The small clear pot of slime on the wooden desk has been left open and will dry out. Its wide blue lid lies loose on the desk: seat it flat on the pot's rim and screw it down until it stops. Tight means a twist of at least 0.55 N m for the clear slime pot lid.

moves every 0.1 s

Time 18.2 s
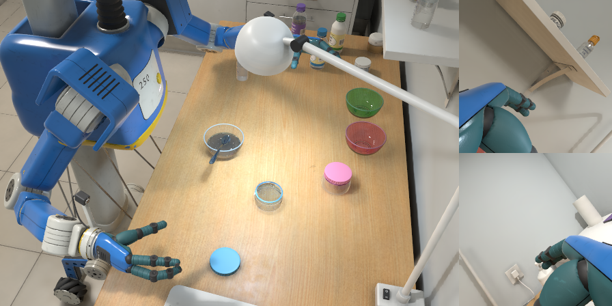C545 R470695380595509531532480407096t515488623i521606624m504606625e370735445 L557679513507501400401509493096t515512623i521394624m504394625e483724615

R499499500 L499499500
R499497500 L499497500
R499492500e500493500 L499492500e500493500
R499484501e500485501 L499484501e500485500
R499477501e500479501 L499477501e500478500
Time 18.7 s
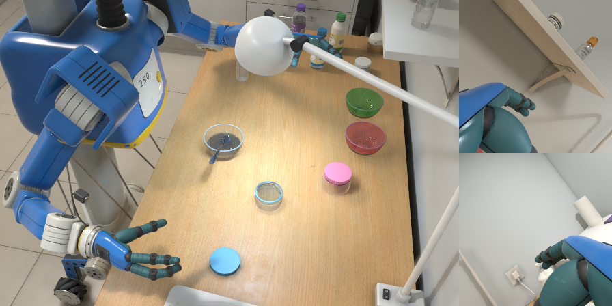C545 R470693380595509531532480407096t515488623i521606624m504606625e369732444 L557678513507501400401508493096t515512623i521394624m504394625e483721615

R499472501e499476498 L499472501e502476500
R499470500e498475496 L499470500e503475500
R499473500e499476498 L499472500e502476500
R499476500e500477500 L499476500e500478500
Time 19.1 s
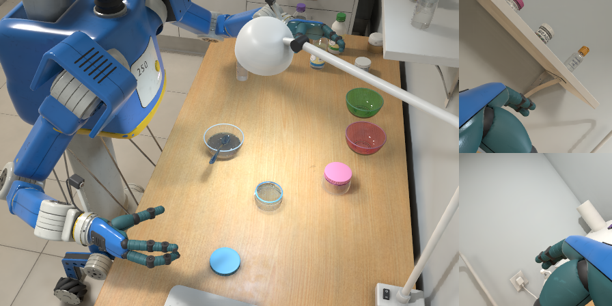C545 R470683380595509531532480407096t515488623i521606624m504606625e369723443 L557667513507501400401508493096t515512623i521394624m504394625e484711615

R499477500e500478501 L499476501e499478500
R499476501e500477500 L499476501e499477500
R499477501e500477501 L499477501e499477500
R499476501e500477500 L499476500e500477500
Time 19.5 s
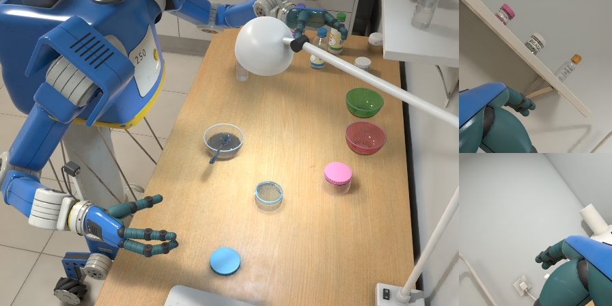C545 R470674381595509531532480407096t515488623i521606624m504606625e369714444 L557658513507501400401508493096t515512623i521394624m504394625e484703615

R499476500e500477500 L499476500e500477500
R499476500e500477500 L499475500e500477500
R499476500e501477500 L499476500e500477500
R499478500e501478502 L499478501e498478500
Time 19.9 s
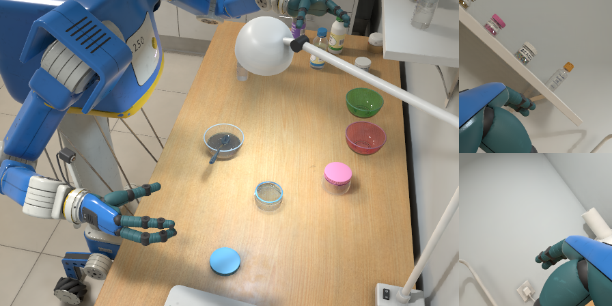C545 R470665380595509531532480407096t515488623i521606624m504606625e369705444 L557649513507501400401509493096t515512623i521394624m504394625e484694615

R499484500e502481504 L499484501e496481501
R499492501e502489504 L499492501e497489501
L499497500
hold
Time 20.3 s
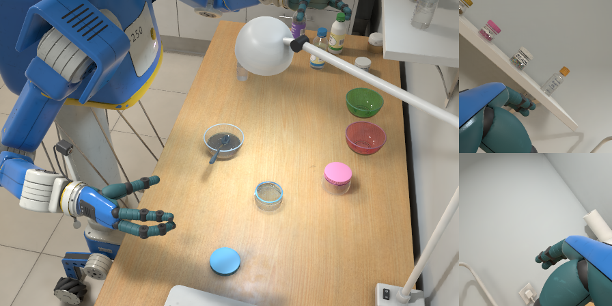C545 R470660380595509531532480407096t515488623i521606624m504606625e370700445 L557645513507501400401509493096t515512623i521394624m504394625e482689615

hold
hold
R499498500
R503501500498500501500t500505501i500495501m500495500 L499501495500501500500
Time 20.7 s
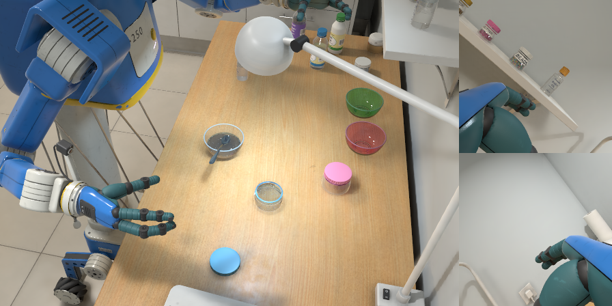C545 R470660380595509531532480407096t515488623i521605624m504606625e369700445 L557645513507501400401509493096t515512623i521394624m504394625e483689615

R511508500494501504500 L500508484501503500500
R520518501488501507500 L501516471503505500500
R528526502483501511500 L503524460505506499500
R531530503480501513500 L502529453505508499500
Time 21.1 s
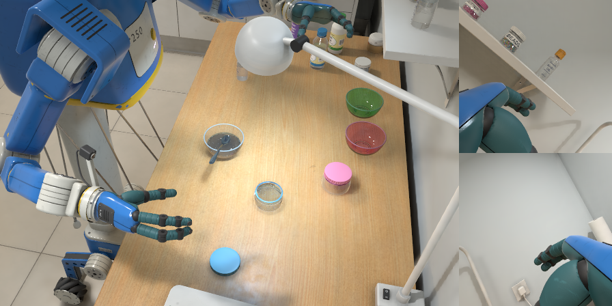C545 R478669381593524527534468412093t515493624i521601625m504602625e372701443 L557652501500505400400509500096t515512623i521394624m504394625e487690610

R530532505479500515500 L500533451505509499500
R526532507479499515500 L498534454506509500500
R523531509479498515500e501497488 L496536455506510500500
R520531511480498516500e493490482 L494538457506510500500
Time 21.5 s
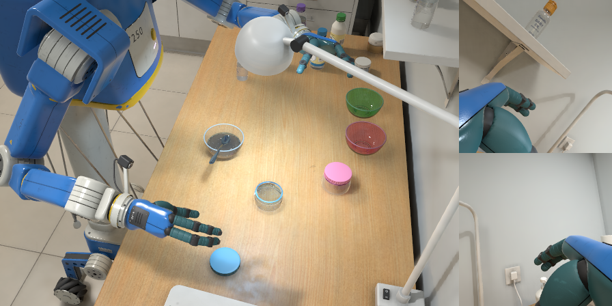C545 R489682383586548518543451424093t515493624i521601625m504602625e375702439 L557667483487512402401509514096t515512623i521394624m504394625e495690601

R517530512481497516500e488484477 L492539459506510499500
R515530514481496516500e489483476 L490541462507511499500
R512530516481494517500e491483477 L488543465507511499500
R509530518482494517500e495487481 L486545469507511500500
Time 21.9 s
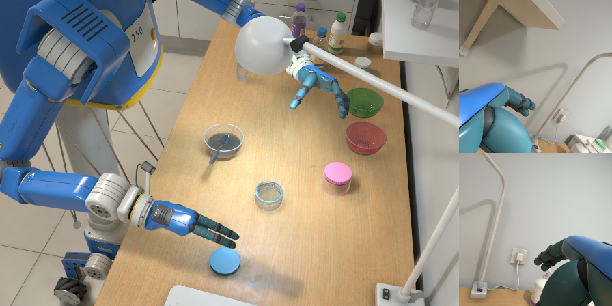C545 R494696388572569507559445440093t515493624i521601625m504602625e371696430 L552684468474521406405508529096t515512623i521394624m504394625e504684595

R506530520483493518500 L482547473507512500500
R503529521484492518500 L480548478507512500500
R500528522485492518500 L478549484507512499500e533456477
R497529524485491519500 L475550489507512499500e526464473
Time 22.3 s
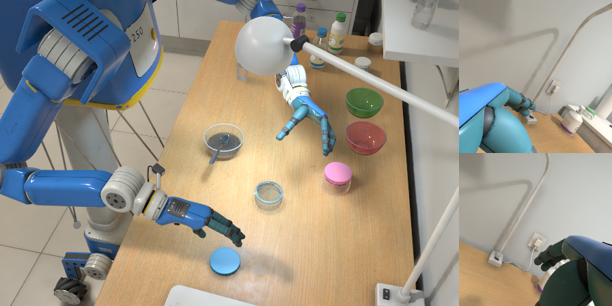C545 R495709396553585496577451459093t515493624i521601625m504602625e371694426 L544704459459529413411506544096t515512623i521394624m504394625e516670588

R494529526486491519500 L471550494507512499500e519475472
R492527526487491519500 L471546498507511500500e512486474
R490523524490492517500e500491485 L474540502506510500500
R491518521492493514500e500488481 L478532504505508500500
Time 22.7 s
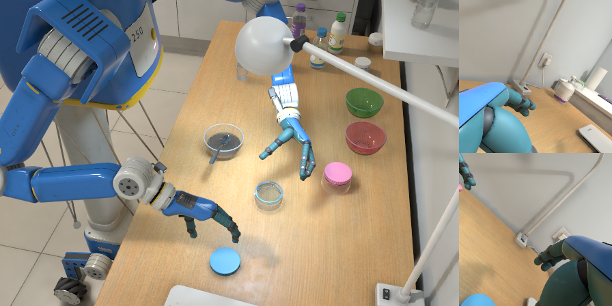C545 R491720404532594486591466475093t515493624i521601625m504601625e371693424 L533722459447535423418502557096t515512623i521394624m504394625e522663578

R491514517494494511500 L482524504503506500500
R494509511497496507500 L488515503502504500500
L493506502
R499500503
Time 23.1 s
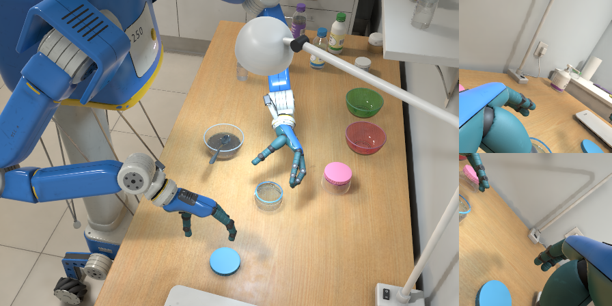C545 R489724408525596484594473481093t515493624i521601625m504602625e371690420 L529727459444537426421500561096t515512623i521394624m504394625e522664575

R499498502500500500500
hold
hold
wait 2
R499497502 L499498502
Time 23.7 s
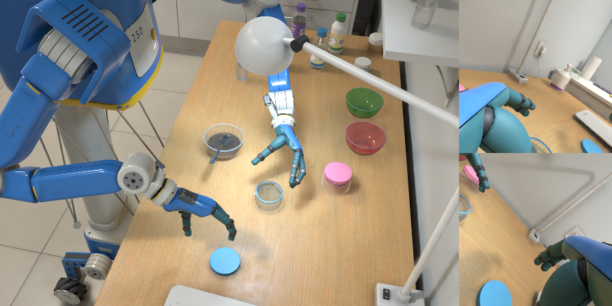C545 R489723408524596484594473481093t515493624i521601625m504601625e371690420 L529727459444537426421500561096t515512623i521394624m504394625e522664575

L499497502
hold
hold
hold
R507507498502500504500e513499483
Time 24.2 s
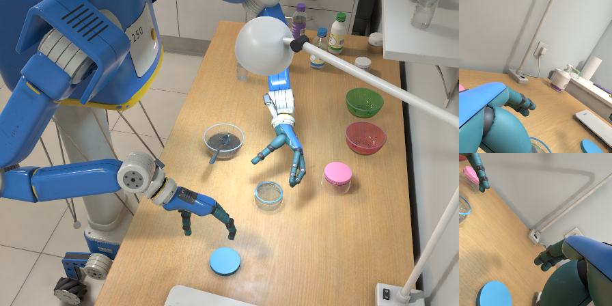C545 R489723408525596484594473481093t515493624i521601625m504601625e371690420 L529727460444537426420500561096t515512623i521394624m504394625e522664575

R515517496505500508500e526497468
R521529494508500513500e538493456
R520537493510500515500e542491458
R515537494509500514500e537492467
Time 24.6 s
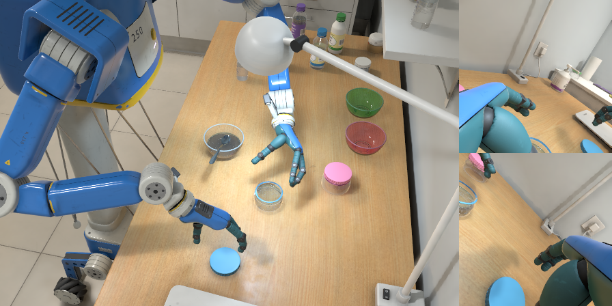C545 R494732407513599491597486479093t515493624i521601625m504602625e383688406 L529727460444537426420500561096t515512623i521394624m504394625e522664575

R509533497508500510500e529491474
R504525500504500506500e517495486
R501518500
R499509501
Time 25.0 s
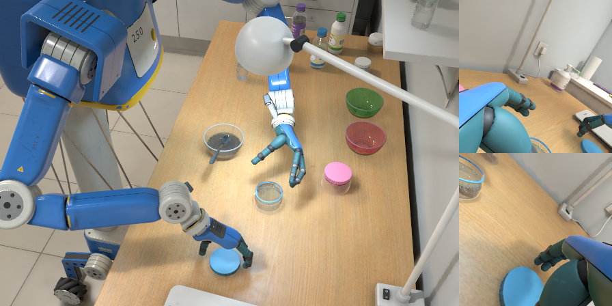C545 R497745405500600500598500479093t515493624i521601625m504602625e391686400 L529727460444537426420500561096t515512623i521394624m504394625e522664575

hold
L499499501
R500498501
hold
R500499501
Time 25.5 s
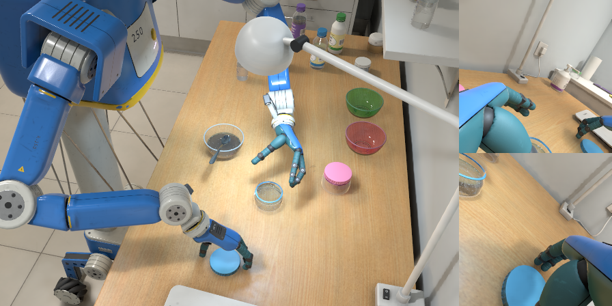C545 R497746406500600500598500479093t515493624i521601625m504602625e391687400 L529727460444537426420500561096t515512623i521394624m504394625e522664575

R499502501
R499504501
R499504501
R499504501
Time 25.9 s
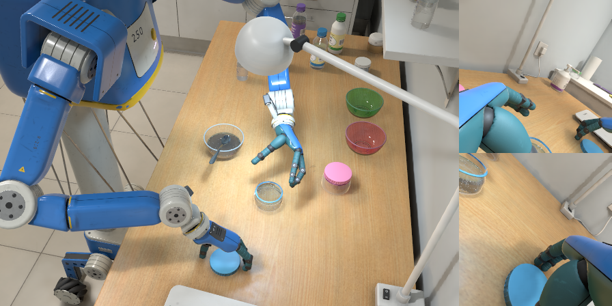C545 R497748406500600500598500479093t515493624i521601625m504601625e391687400 L529727460444537426420500561096t515512623i521394624m504394625e522664575

R499498501
hold
hold
hold
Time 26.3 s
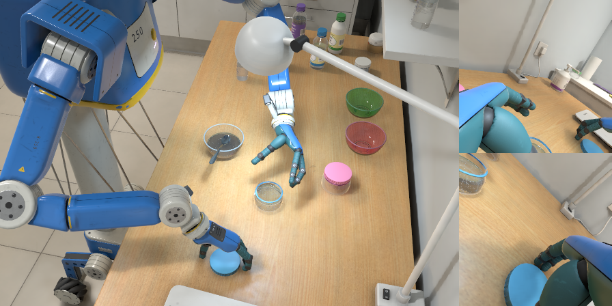C545 R497748406500600500598500479093t515493624i521601625m504601625e391687400 L529727460444537426420500561096t515512623i521394624m504394625e522664575

hold
hold
Rt500504500i500496500m500496500 L499503501t500497501i500503501m500503500
Rt500506500i500495500m500495500 L499509500499500501500t500494501i500504501m500502500
Rt500506500i500495500m500495500 L498515499498500501500t500498501i500502501m500503500
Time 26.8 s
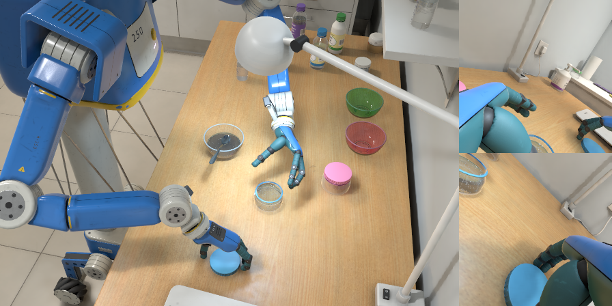C545 R497748406500600500598500479086t515497624i521597625m504598625e391687400 L529729459444537426420500561096t515509624i521397625m504396625e522665574

Rt500505500i500495500m500495500 L498519498498500501500
Rt500506500i500495500m500495500 L498520497497500502500m500501500
Rt500506500i500495500m500495500 L498520497497500502500
Rt500506500i500495500m500495500 L497520496497500502500
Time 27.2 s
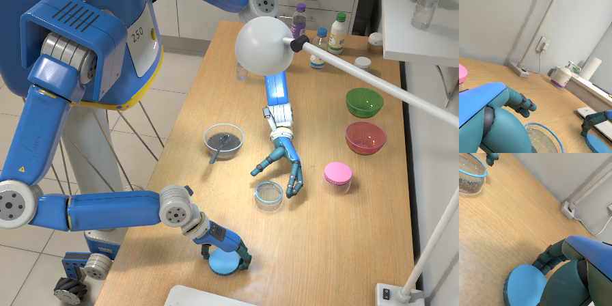C545 R497748406500600500598500479072t515504624i521590625m504592625e391687400 L528738458442532425421500561096t515509624i521397625m504397625e520670569

Rt500505500i500495500m500495500 L497519495497500502500
Rt500501500i500500501m500495500 L497517495497500502500
Rt500507500i500496500m500499500 L497515495497499502500
Rt501520500i500488500m500495500 L498510496498499502500
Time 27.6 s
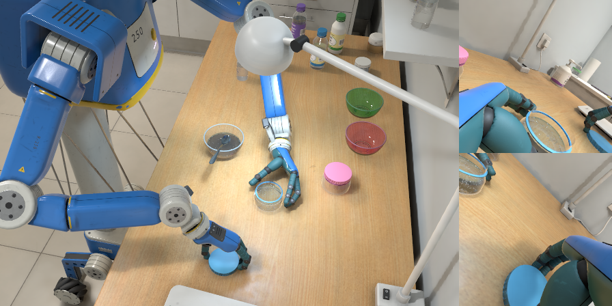C545 R497748406500600500598500479070t515504624i521589626m504589625e391687400 L528744456442528424421501561096t515509624i521397625m504397625e516677563

Rt501531497i499481499m500492499 L498506496498500502500
Rt502533496i499480499m500490499 L498502498
Rt502532495i499479498m500489498
hold
Ri499478498m501489499
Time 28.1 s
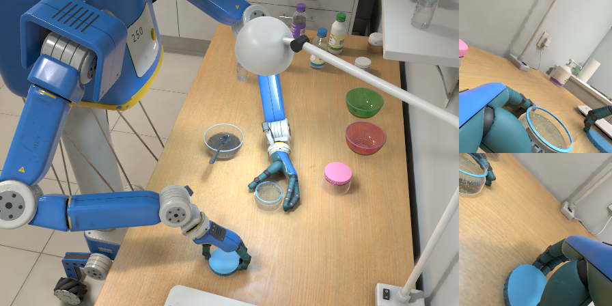C545 R497748406500600500598500479067t515507625i521589625m504589625e391687400 L527746454441526423421500561096t515509624i521397625m504397625e515679560

hold
R500491502t502526497i500483499m501491499
R500480502t501522498i500485500m500492500
R503465506t501519499i499487500m500494500
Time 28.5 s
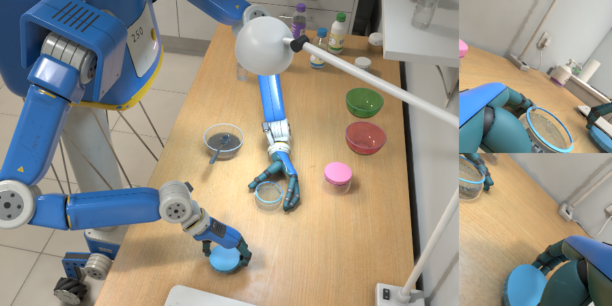C545 R497745406500600500598500479067t515507625i522588625m504589625e391686399 L527746454441526423421500561096t515509624i521397625m504397625e515679560

R506454513t501517499i499489500e508491489
R513451523t501515499i499490500m500494499e518499491
R520458534t501514500m501495500e530509495
R526469543t501513500e542518500
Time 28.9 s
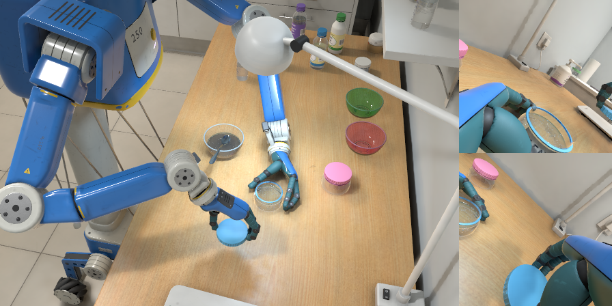C545 R503727416500600500598500479068t515506624i521589625m504590625e398685396 L527746455441526423421500561096t515509624i521397625m504397625e515679560

R529480549i500491500e549524507 L500499501
R530489551501500500500m500496500e552526513
R531495552t501513500i499492500e553525518
R530499550i499492500e551522521
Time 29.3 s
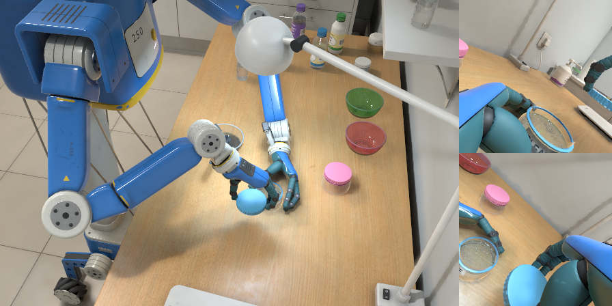C545 R513723432500600500598500478068t515506625i521589625m504590626e417695400 L527746455441526423421500561096t515509624i521397625m504397625e515679560

R528502547e548512516
R523504539e542500505
R517505531t501512499e536489495
R511504520e526488492
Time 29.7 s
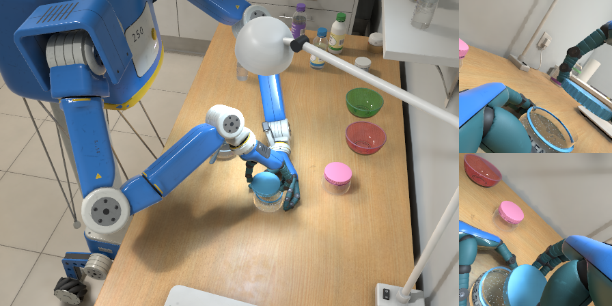C545 R524725449500600500598500479068t515506624i521589625m504590626e434696404 L527746455441526423421500561096t515509624i521397625m504397625e515679560

Re513492495
R500499503
hold
hold
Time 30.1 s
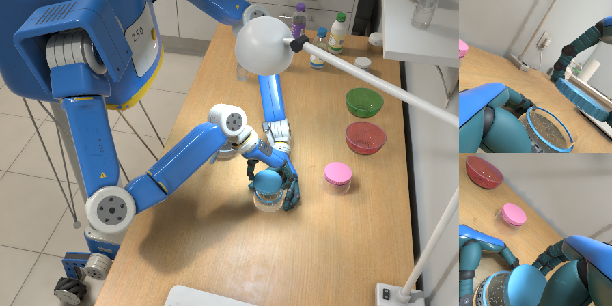C545 R524726450500600500598500479068t515506624i521589625m504590626e437694402 L527746455441526423421500561096t515509624i521397625m504397625e515679560

R501500503t501515500i500490500m500495499e504498499 Lt500493500i500506500m500505500
R503502505t501525498i500484499m500492499e508496498
R504503507t502532496i499479499m500489499e510494497 Lt500494500i500505500m500505500
R503504507t502533496e510493496 Lt500494500i500505500m500505500
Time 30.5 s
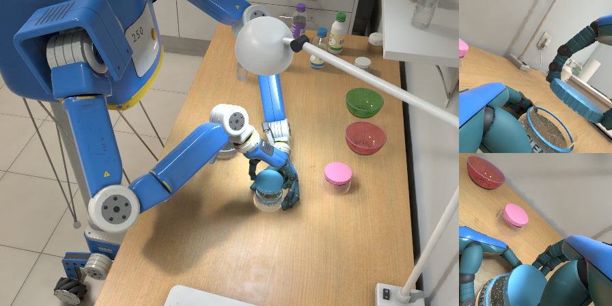C545 R526727452500600500598500479067t515506624i521588625m504589625e440693402 L527746455441526423421500561085t515503624i521403625m504402625e515679560

R502506506t502533495i499478498m501489499e509492495 Lt500493500i500505500m500505500
R501506505e508492495 Lt500494500i500505500m500505500
R501507504e507492494 Lt500494500i500505500m500505500
R501507503e507492494 Lt500499500i500499500m500505500
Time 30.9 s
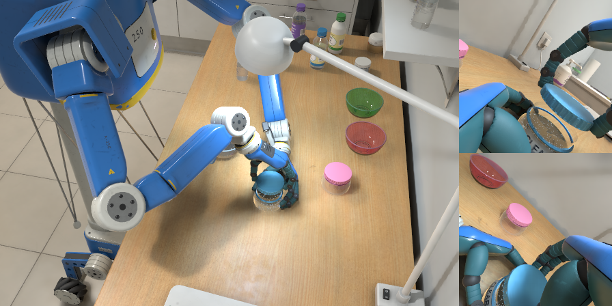C545 R527730454500600500598500479067t515507624i521588626m504589625e443690400 L527746455441526423421500561074t515497624i521408625m504408625e515679560

R500507502e505493495 Lt500493500i500503500m500501500
R499505501e504494496 Lt500481500i500511501m500505500
Re502495497 Lt501469498i499519500m500509500
R499501501 Lt502467496i499521499m500511499
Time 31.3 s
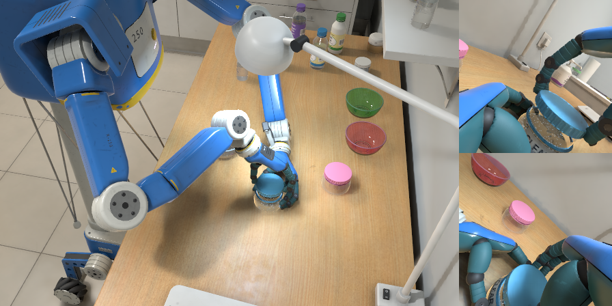C545 R527732454500600500598500479067t515507625i521588626m504589625e444687398 L527746455441526423421500561071t515494624i521409625m504408625e515679560

Li499522499m500512499
hold
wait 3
R499500500
R499502500e502497498
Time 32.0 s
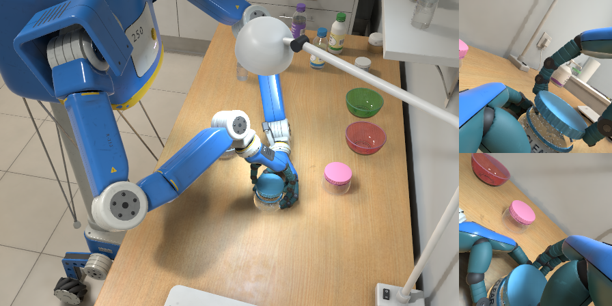C545 R527733454500600501598500479067t515507625i521588626m504589625e444687398 L527746455441526423421500561071t515494624i521409625m504408625e515679560

R499503500e503495496
R499504500e505493496
R499504500e505493496
R499505500e505493496
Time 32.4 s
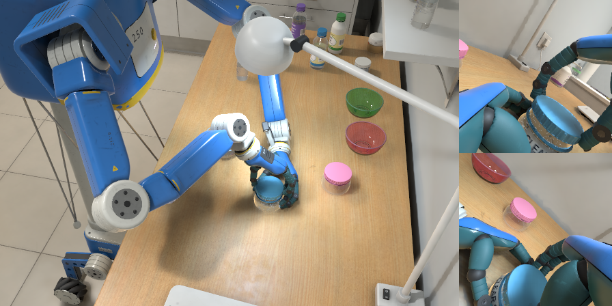C545 R526735453500600500598500479067t515507625i521588626m504589625e445685396 L527746455441526423421500561071t515494624i521409625m504408625e515679560

R499505501e506492496
R500504501e506493497
R500503500e505494498
R499498501e500501501
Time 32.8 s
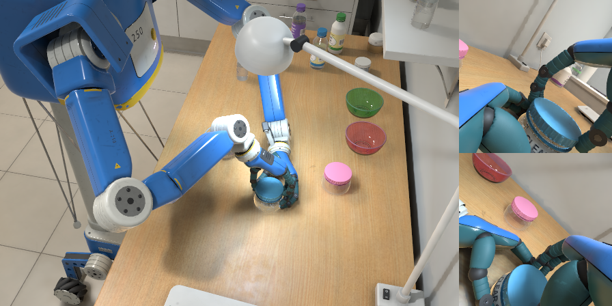C545 R527736454500600500598500479067t515506624i521588625m504589625e447682395 L527746455441526423421500561071t515494624i521409625m504408625e515679560

hold
hold
hold
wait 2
R500499501500503500500
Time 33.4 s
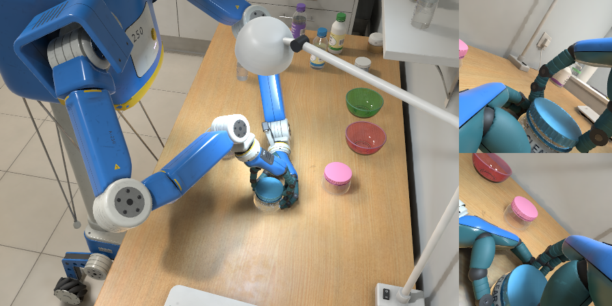C545 R526736454500600500598500479067t515506624i521588625m504589625e447683395 L527746455441526423421500561071t515494624i521409625m504408625e515679560

R500500501500514500500
R500501501500527500500
R500501500499540500500
R500501500499549500500
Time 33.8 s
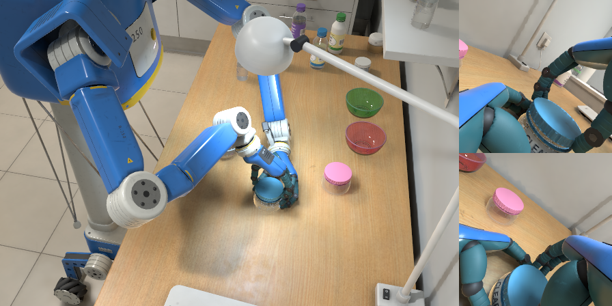C545 R527736454501600501586500450067t514506624i522588625m504589625e456680398 L527746455441526423421500561071t515494624i521409625m504408625e515679560

R500500500500553501500
R500500500500554501500t505534495i498479498
R499501502500554501500
R498500501500554501500
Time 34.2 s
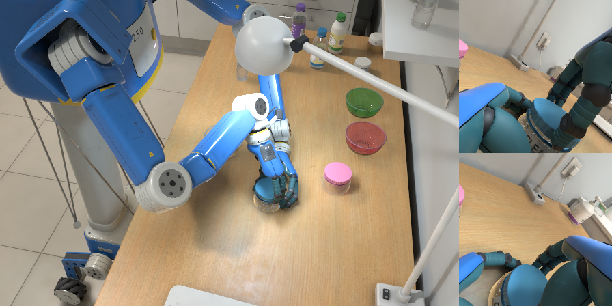C545 R527736454501600501533501405067t515507624i521588625m504589625e467686411 L527746455441526423421500561071t515494624i521409625m504408625e515679560

R499500500500554501500
R499499499500556501500
R499500500500555501500
R499500500500554501500
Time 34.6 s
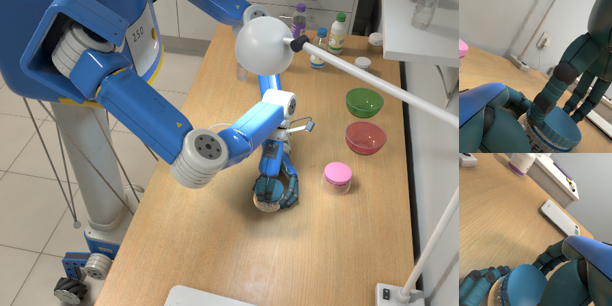C545 R527736453501600500470500405067t516507624i521588625m504589625e485670417 L527746455441525423421500561071t515495624i521409625m504408625e515679560

R499500500501554500500
R498500500501554500500
R498500500501554500500
R498499500501553500500
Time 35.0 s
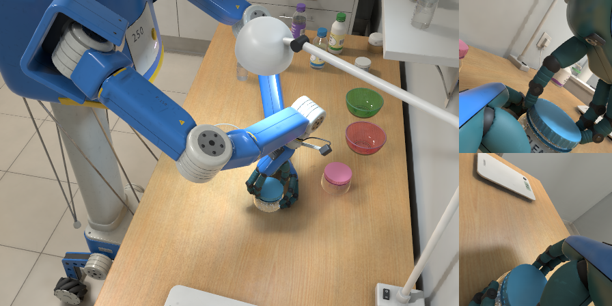C545 R527736453501600500414500449067t516507625i521588625m504589625e486671420 L527746455441526423421500561071t515495624i521409625m504408625e515679560

R498500500501553500500t501533495i499478498
R498500500500554500500
R498500501500554500500
R499501501500553500500
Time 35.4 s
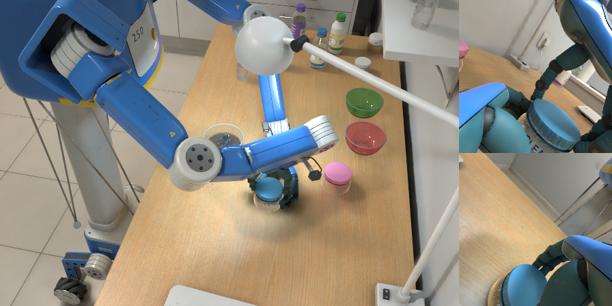C545 R526736453500600500404500527067t516507624i521588625m504589625e480676416 L527746455441526423421500561071t515495624i521409625m504408625e515679560

R499500501501554500500
R499500501501554500500
R499500501500552499500
R499500501500545499500
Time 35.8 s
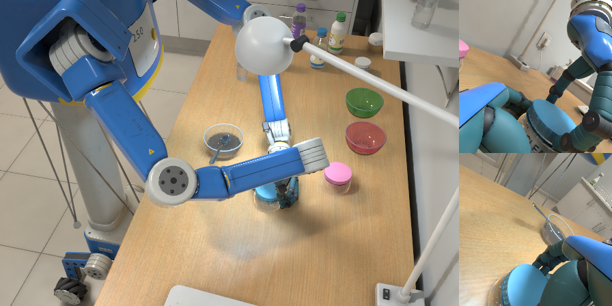C545 R526737453500600500439500579067t516507624i521588625m504589625e468682407 L527746455441526423421500561071t515495624i521409625m504408625e515679561

R499500501500537499500
R499500501500529500500
R500501501500522500500
R500501501500519499500 Lt503467496i498521499m501511499
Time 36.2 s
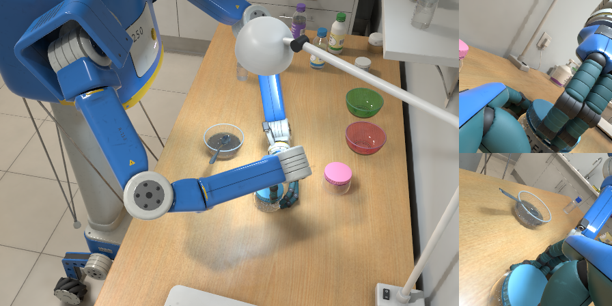C545 R526737453499600500485500599066t514507624i522588625m504589625e457685402 L527746455441526423421500561071t515495624i521409625m504408625e515678560

R500501502500518499500
R500501501500518499500
R501500501500517499500t507533495
R501500501500514499500
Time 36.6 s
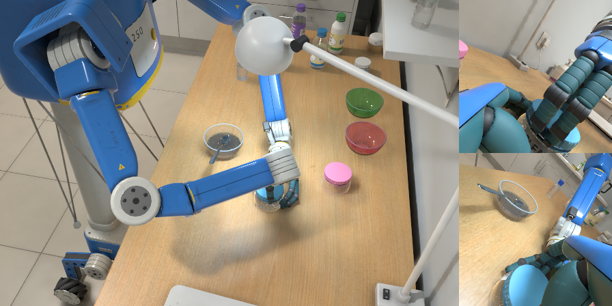C545 R526737453500600501508499600066t510507624i523588625m505589625e451686400 L528746455440526424421500562071t514495624i521409625m504408625e515678560

R501501501500510500500t511533495m499488498
R501500501499508500500
R501500501499508499500t513533495
R501501500499508499500 Lt505468496i499522499
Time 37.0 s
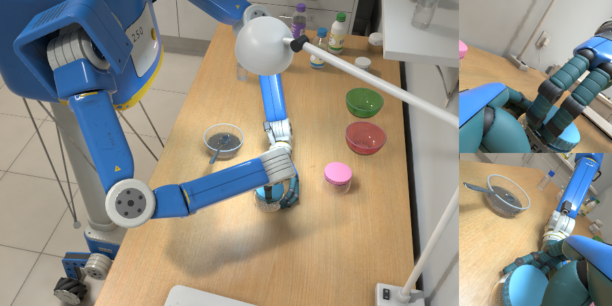C545 R526737453500600500518500598066t509507624i523587625m505589625e449687399 L528746455440526424422500562071t514495624i521409625m504408625e515678560

R499499501500500500500t514534495i496479498m499488499 L499499501500500500500
hold
Rt515534495
hold
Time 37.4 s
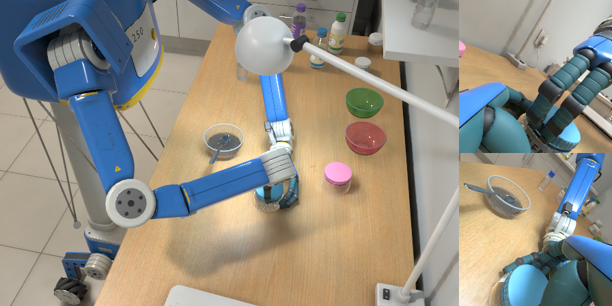C545 R526737453499600501517500599066t512506624i522587625m505589625e450687399 L527746455438526426423500564071t515495624i521409625m504408625e516677559

hold
Rt512532496i498480499m499490499 Lt505469496i498521499
R500498500t506516500i498490500m500495500 Lt502485500i499510501m500505500
R500498500500501500500t500499500i499500500m501500500 Lt500501500i500499500m500499500
Rt500498500i500502500m500502500 Lt500502500i500498500m500498500
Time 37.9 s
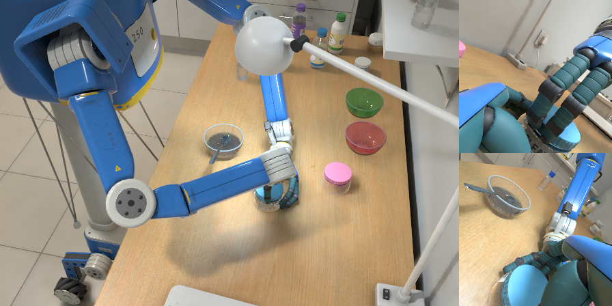C545 R526737453499600500516500599068t513506624i522588625m505589625e450686399 L527746455438526425423500564072t515495624i521408626m504407626e516677559

R500498501t500496500i500504500m500504500 Lt500504500i500496500m500496500
Rt502489500i500511500m499511500 Lt500513500i500490500m500489500
R499497501t503488500i499511500m500511500 L500498502t501513500m500489500
R499492501t502493500i499507500m500505500 L504494506501500499500t501509499m500495499
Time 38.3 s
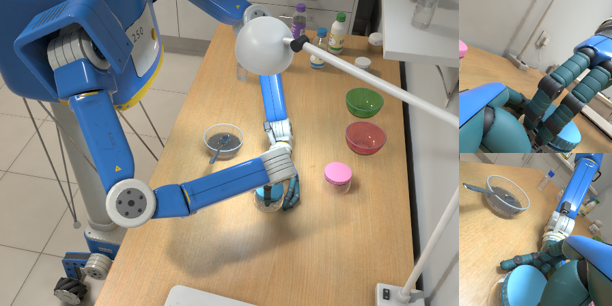C545 R526736453499600500517500599089t513495624i522599626m504599626e450686399 L528746455440526424422500562095t515507624i521398625m504397626e515678560

R498485501500501499500t501499500i499501500 L508488512502500498500t501502500
R496473501499501495500t501502500 L512480517503500497500
R491463502499501490500 L513474519504500497500
R486457502499500485500 L512469518504500497500t500499500
